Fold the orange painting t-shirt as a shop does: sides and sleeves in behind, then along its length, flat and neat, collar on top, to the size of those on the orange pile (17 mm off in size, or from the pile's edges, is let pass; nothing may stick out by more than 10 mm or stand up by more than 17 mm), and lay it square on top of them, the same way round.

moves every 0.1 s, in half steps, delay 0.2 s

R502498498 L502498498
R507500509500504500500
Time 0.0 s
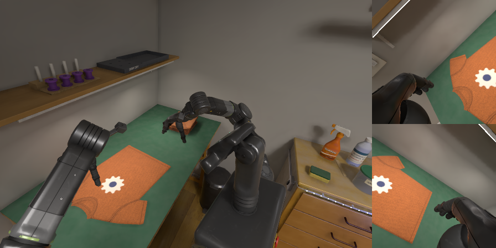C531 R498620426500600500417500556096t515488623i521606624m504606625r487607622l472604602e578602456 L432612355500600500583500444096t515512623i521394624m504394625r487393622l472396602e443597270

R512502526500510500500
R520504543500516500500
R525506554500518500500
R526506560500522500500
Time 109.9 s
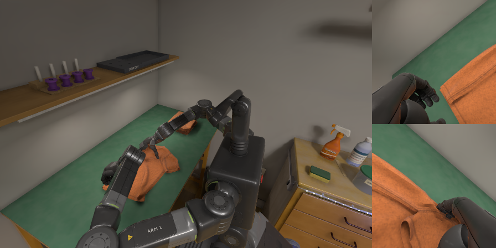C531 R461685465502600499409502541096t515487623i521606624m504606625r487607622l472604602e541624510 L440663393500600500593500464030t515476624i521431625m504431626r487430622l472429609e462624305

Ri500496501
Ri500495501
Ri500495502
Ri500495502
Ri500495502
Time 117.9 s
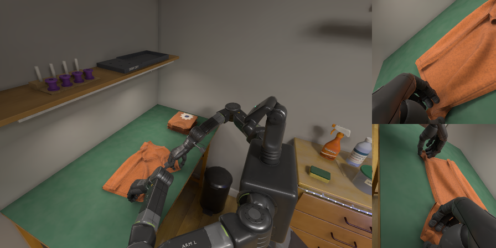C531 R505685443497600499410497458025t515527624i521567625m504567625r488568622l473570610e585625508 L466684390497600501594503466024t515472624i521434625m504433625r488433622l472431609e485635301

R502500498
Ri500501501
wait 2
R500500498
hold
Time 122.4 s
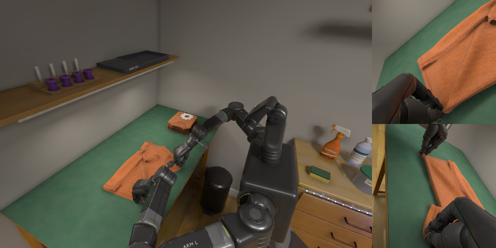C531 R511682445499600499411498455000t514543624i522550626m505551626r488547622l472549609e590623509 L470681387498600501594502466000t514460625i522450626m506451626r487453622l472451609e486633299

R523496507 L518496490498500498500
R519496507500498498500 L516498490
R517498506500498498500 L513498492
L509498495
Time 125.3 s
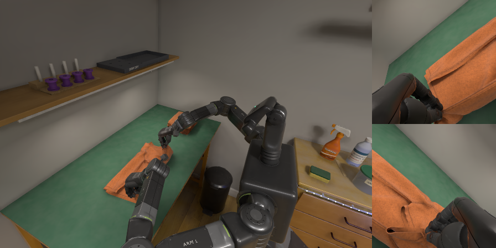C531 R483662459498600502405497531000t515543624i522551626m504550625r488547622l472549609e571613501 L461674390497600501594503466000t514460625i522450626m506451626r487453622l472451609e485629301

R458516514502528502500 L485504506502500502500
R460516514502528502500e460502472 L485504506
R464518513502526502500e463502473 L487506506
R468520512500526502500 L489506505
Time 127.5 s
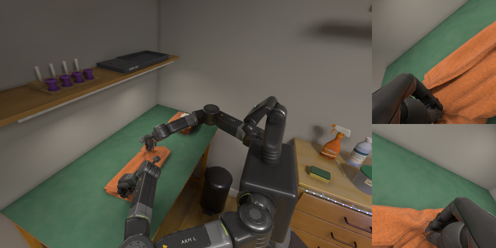C531 R461678467496600504439494579000t515544624i522552626m504550625r488547622l472549609e547620484 L452680393496600501594505466000t514460625i522450626m506451626r487453622l472451609e484632304

R496504501502508500500 L492504503500500502500
R495506503502508502500 L491504505
R495506503502506502500 L491504505500500502500
R495506503502506502500 L492506503502500502500
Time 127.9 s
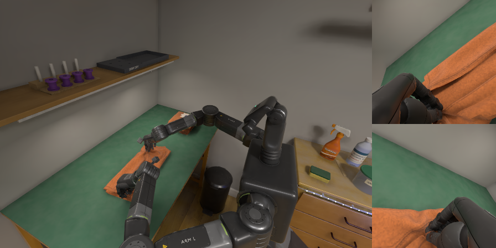C531 R460679468497600505443494582000t515544624i522552626m504550625r488547622l472549609e546620482 L450681394494600502594506466000t514460625i522450626m506451626r487453622l472451609e484633305

R496504501502506500500 L492504503
R496504501502506500500 L492504503502500502500
R498502502502506500500 L494502503
L498500502500500502500
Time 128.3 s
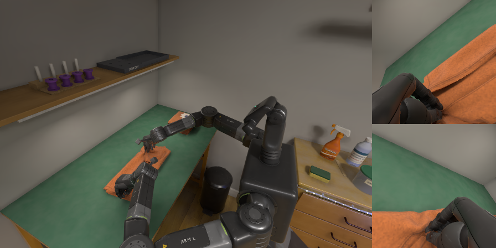C531 R458681468496600507447492584000t515544624i522552626m504550625r488547622l472549609e544622480 L448682395493600503594507466000t514460625i522450626m506451626r487453622l472451609e484634305

R502498500
R502498500
hold
hold
hold
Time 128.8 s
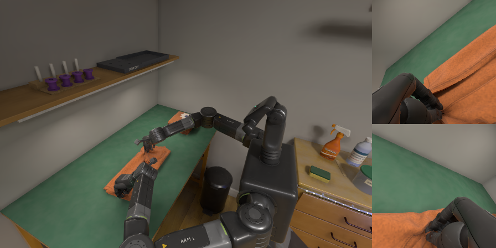C531 R458681469496600507448492585000t515544624i522552626m504550625r488547622l472549609e544622479 L447683395492600503594508466000t514460625i522450626m506451626r487453622l472451609e484634306

hold
R500498502 L500498500
R499498506t504530484i497481491m501494496r500504500l500504501 L496498501t505467482i497518491m499507495r500496500l499496500
R499498506t502506495i499498497m500507499r499513501l499511501 L494498503t502490494i499500498m499493499r499485502l498487501
R499498508t500485500i499514500m500515500r499518501l500521501 L495498503t501512499i499485500m498484500r499482501l499480501
R497498508t500480501i499517500m500513500r500519501l500515500 L495496503t501517500i499482500m499486500r500481500l501483500
R497496508t501478501i498517499m501514500r501510499 L494496503t501520501i499482499m499485500r501490499
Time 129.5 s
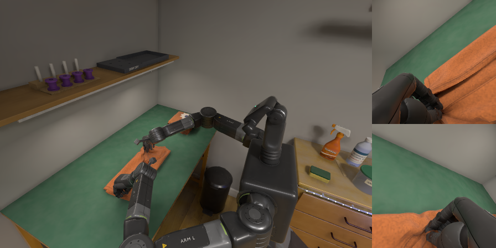C531 R457681469496600507448492585000t514543623i522554626m504554625r487555622l471556610e543622479 L446683395492600503594508466000t514459624i522447626m505447625r487444623l471443610e484634306

R497498508t500490500i499507499m500508500r501505499l501505499 L494498503t500510501i500492500m500492500r501495499l501495499
R497498508t500498500m500504500 L494498503t500502500i500498500m500496500
R497500510i501498500 L493498505i500501500
R496498512 L491498505
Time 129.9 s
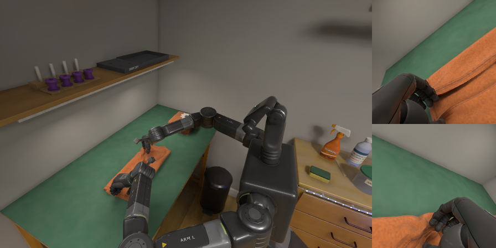C531 R456681471496600507448492585032t515523624i520571625m504569625r488569622l472569609e543622479 L444683396492600503594508466032t515477624i521429625m504431625r487431622l472429610e484634307

R494498513 L489498505i500501500
R494498515 L489498505
R494498515 L487496504
R494494513 L487494504
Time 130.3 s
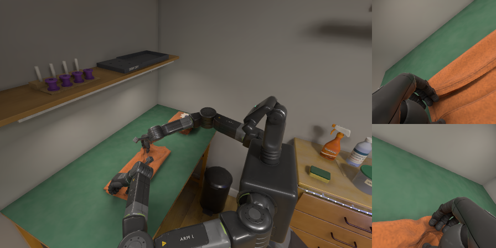C531 R455681474496600507448492585030t515524624i521569625m504569625r488570622l472572609e543622479 L442683397492600503594508466031t515476624i521430625m504430625r488430622l472428609e483635308

R494484511 L489488505
R495474509 L493480505e497486508
R499468510 L495474503
R505464509498500500500 L498470500
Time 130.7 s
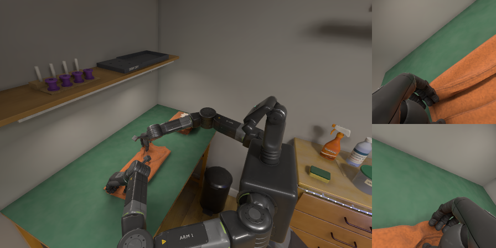C531 R453680476496600507448492585030t515524624i521569625m504569625r488570622l472572609e543622478 L439682397492600503594508466031t515476624i521431625m504430625r488430622l472428609e483633310

R510462512496500499500 L498468498498502498500
R514462514 L501464496499504496500
R520464519496500497500 L503464492499504496500
R525462522496500497500 L506464489499504496500
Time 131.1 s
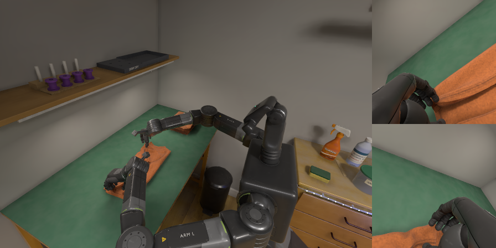C531 R454673478497600506448493585030t515524624i521569625m504569625r488570622l472572609e545618480 L438676397493600502594507465031t515476624i521431625m504430625r488430622l472428609e483630310

R533466525494500497500 L510464485497506495500
R539468526 L512466484497506495500
R541474524496500497500 L515468482499504496500
R543478522496500497500 L515472480499504496500
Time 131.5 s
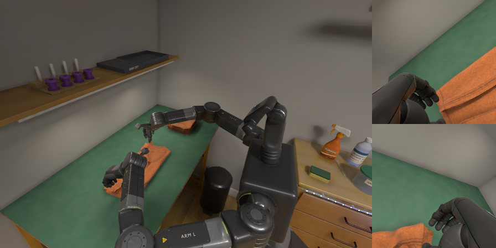C531 R459666483498600503448497585030t515524624i521569625m504569625r488570622l472572609e550614486 L439669395497600501592504462031t515476624i521431625m504430625r488430622l472428609e483627307

R542482520496500497500 L515474480499504496500
R536486517 L514480484
R525492512 L512488490
hold
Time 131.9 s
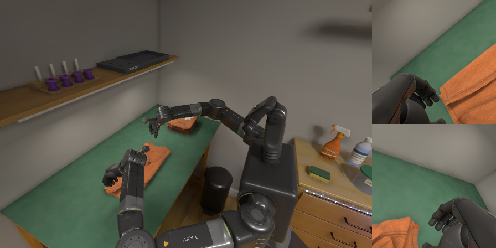C531 R467662487499600500448499585030t515524624i521569625m504569625r488570622l472572609e557613492 L442664391500600500591500460031t515476624i521431625m504430625r488430622l472428609e484625304

hold
L500498500500502500500
hold
L502496500500500500500
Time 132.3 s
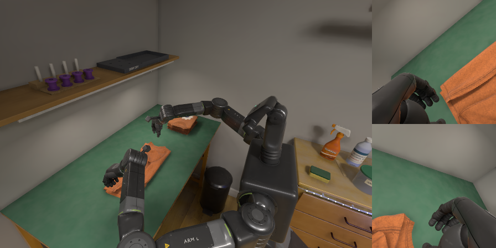C531 R469662488500600500448500585030t515524624i521569625m504569625r488570622l472572609e558612493 L443663390500600500591500459031t515476624i521431625m504430625r488430622l472428609e484625303

B501501497
B503506488
B506512474
B510518461
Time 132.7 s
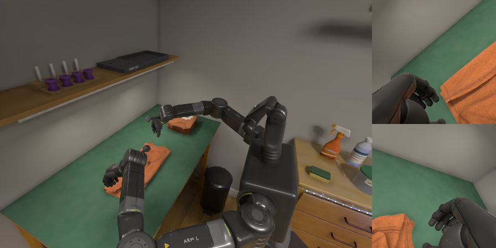C531 R470662489500600500449500586030t515524624i521569625m504569625r488570622l472572609e559612493 L443663391500600500591500458031t515476624i521431625m504430625r488430622l472428609e482625304

B514522450
B517526440
B519530432
B520532427
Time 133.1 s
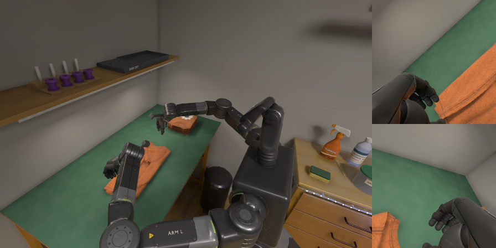C531 R477662499500600500460499592030t515524624i521569625m504569625r488570622l472572609e568613491 L439663405500600500585500447031t515476624i521431625m504430625r488430622l472428609e465625316

B521532425
B521532426
B520531428
B518529433
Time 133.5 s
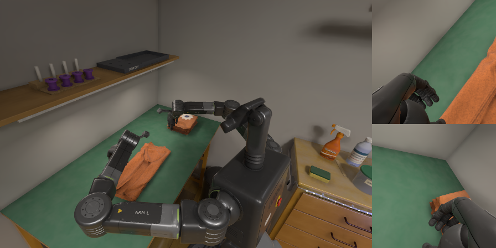C531 R494662513500600501481499598030t515524624i521569625m504569625r488570622l472572609e581612487 L435663431500600500571500430031t515476624i521431625m504430625r488430622l472428609e441625338

L502498498 B515525443
B513521452
B510516464
B506510476
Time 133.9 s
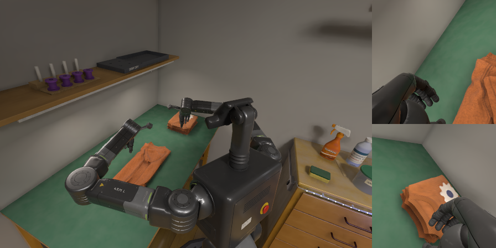C531 R511662523500600500500500600030t515524624i521569625m504569625r488570622l472572609e590612481 L437663453500600500557500418031t515476624i521431625m504430625r488430622l472428609e426625360

B502504490
hold
hold
hold
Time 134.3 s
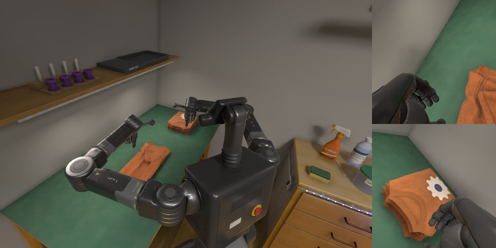C531 R516662526500600500506500600030t515524624i521569625m504569625r488570622l472572609e593612479 L439663461500600500552500414031t515476624i521431625m504430625r488430622l472428609e423625366

hold
R495498489500500502500t500498500i500502500m500502500r500502500l500502500 L503498510500506500500t500502500i500498500m500498500r500498500l500498500
R491498477 L507498519500510498500
R488498468499500504500 L512496526500514498500m500499500
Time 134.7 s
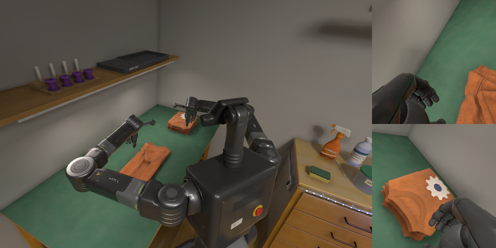C531 R516662526500600500506500600030t515524624i521569625m504569625r488570622l472572609e592612479 L439663460500600500551500414031t515476624i521431625m504430625r488430622l472428609e424625366

R487498464499500504500 L512498530500516498500
R486498460497498506500 L513498534498518498500
R484500457497498506500 L513498534498520498500
R482502457497500506500 L515498534501522496500
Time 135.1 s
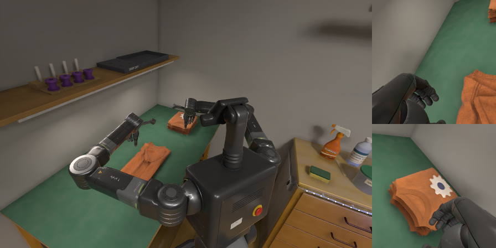C531 R514662520497600500506500600034t515522624i521571625m504571625r488572622l472573609e592612479 L441663465501600500544499410034t515478624i521429625m504429625r488428622l472426609e425625369

R480502455499500506500 L515500534501522496500
R478502453499498506500 L513500534499524496500
R479504451497498506500 L515500534499524496500
R479506451497500508500 L515502534501526496500
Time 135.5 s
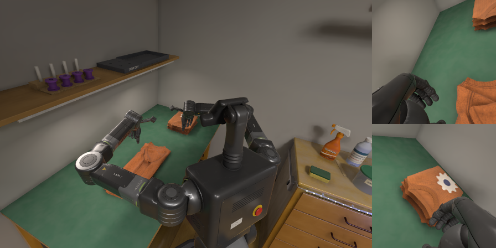C531 R510663512493600499505502600034t515522624i521571625m504571625r488572622l472573609e591613479 L444664473504600498530497405034t515478624i521429625m504429625r488428622l472426609e427626375

R477506450497500508500 L516504532501526496500
R477506450497498508500 L514504528501526496500
R475506450497498508500 L514504526499526496500
R476508452497498508500 L513504524499526496500
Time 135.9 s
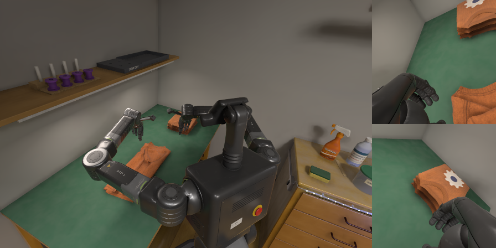C531 R504664501488599497504504600034t515522624i521571625m504571625r488572622l472573609e588614479 L447665481507600496510496401034t515478624i521429625m504429625r488428622l472426609e432628383

R476508452 L513506522501526496500
R474510452499500504500 L511508520501524496500
R471514449 L510508516499524496500
R472518452 L508510513498524498500
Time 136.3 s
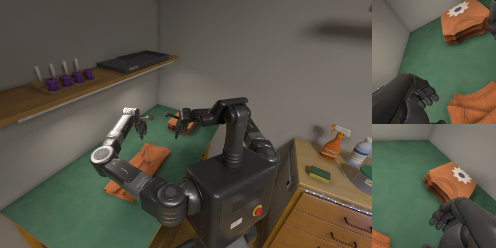C531 R499666491484599495503505600034t515522624i521571625m504571625r488572622l472573609e584615478 L450666486509599494491495401034t515478624i521429625m504429625r488428622l472426609e436630389

R474520456 L509508511500524498500
R479520463 L509510509501522496500
R484524471 L507510507501518496500
R489526480 L507522505498512498500
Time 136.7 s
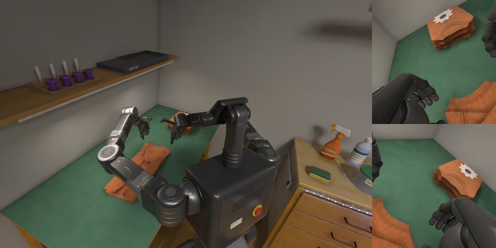C531 R493670482483598496503505600034t515522624i521571625m504571625r488572622l472573609e577617477 L451668489510599492474495404034t515478624i521429625m504429625r488428622l472426609e440631394

R491526489 L506534503e511510508
R495526495 L508544499
R496526497 L504542499
R498516498 L504526499
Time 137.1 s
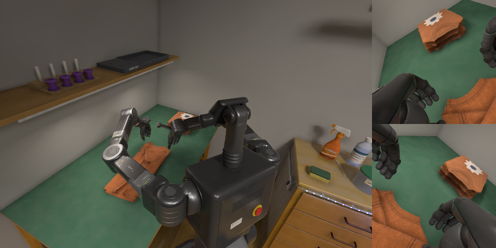C531 R490676479483598495503505600034t515522624i521571625m504571625r488572622l472573609e574620476 L452674490511599490467494406034t515478624i521429625m504429625r488428622l472426609e442633396

L502508498
hold
R502498498
hold
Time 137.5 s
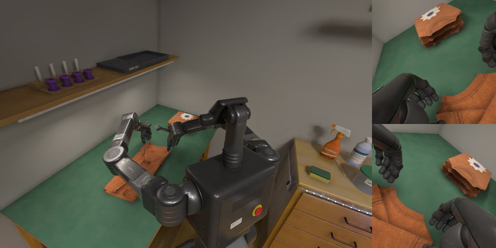C531 R490679478483598495503505600034t515522624i521571625m504571625r488572622l472573609e573621476 L453679490511599490467494406034t515478624i521429625m504429625r488428622l472426609e442635395

R500504500 L502504498
R500514498 L502514498
R500520498 L502520498
R502518498 L502518498
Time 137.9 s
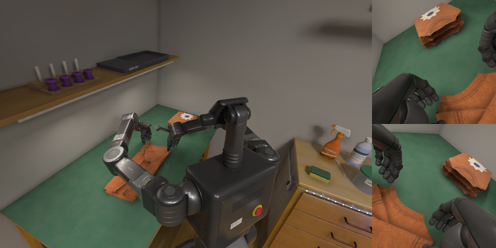C531 R490680478483598495503505600034t515522624i521571625m504571625r488572622l472573609e573622476 L453680490511599490467494406034t515478624i521429625m504429625r488428622l472426609e442636395

R502514498 L504514499
R502512498 L504510499
R500508498 L502508500
R500504498
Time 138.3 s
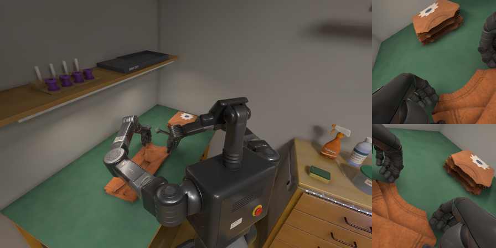C531 R490684478483598495503505600034t515522624i521571625m504571625r488572622l472573609e573624476 L453684490511599490467494406034t515478624i521429625m504429625r488428622l472426609e442638395

L502500498
R502500498
hold
hold
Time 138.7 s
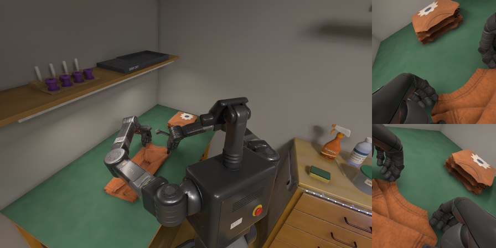C531 R489685478483598496503505600034t515522624i521571625m504571625r488572622l472573609e572625476 L453685490511599490467494406034t515478624i521429625m504429625r488428622l472426609e443639396

R503500496t500505500i500496500m500496500r500494500l500495500 L501498496t500495500i500504500m500505500r500506500l500505500
R501500494 L499498494
R501500490t500505500r500494500l500495500 L499498492t500495500i500505500m500505500r500506500l500505500
R501500490t500505500i500496500m500496500r500494500l500495500 L499498492t500496500i500505500m500505500r500506500l500505500
R501500492t500504500r500494500l500495500 L499498492t500496500i500505500m500505500r500506500l500506500
R501500492t500504500i500496500m500496500r500494500l500495500 L499498492t500496500i500505500m500505500r500506500l501506500
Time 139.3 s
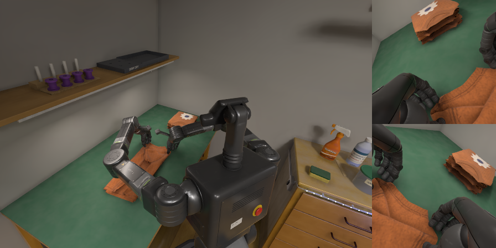C531 R490685477483598496503505600025t515527624i521567625m504568625r488565622l472568609e572625476 L453685489511599490467494406024t515473624i521433625m504434625r488435622l472432609e442639394

R501500492t500504500i500496500m500496500r500494500l500495500 L499498492t500496500i500505500m500505500r500506500l501506500
R501500492t500504500i500496500m500496500r500494500l500495500 L499498492t500496500i500505500m500505500r500506500l500506500
R501500492t499504500i500496500m500496500r500494499l500495500 L499498492t500496500i500506500m500505500r500506499l500505500
R501500490t499505500i500496500m500495500r500494499l501495500 L499498492t499495500i500506500m500505500r500506499l500506500
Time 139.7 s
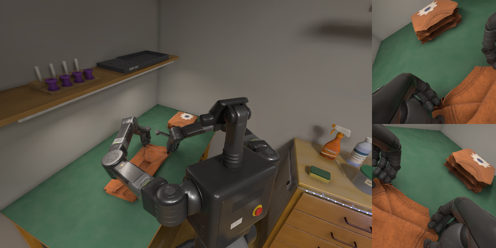C531 R490685476483598496503505600017t516531624i521563625m504565625r488559622l472562609e572625476 L452685488511599490467494406015t515469624i521438626m504440625r488442622l473438609e441639393

R501500490t500505500i500496500r500494500l501495500 L499498492t499495500i500507500m500505500r500506500l500506500
R501502490t500505500i500495500m500495500l500495500 L499498492t500495500i500508499m500506500l500506500
Rt500506500i500495500m500494500r500496500l500495500 Lt500494500i500509499m500506500r500504500l500505500
R501502494t499506500i499495500l500495500 L501500496t500494500i500509498m500507499
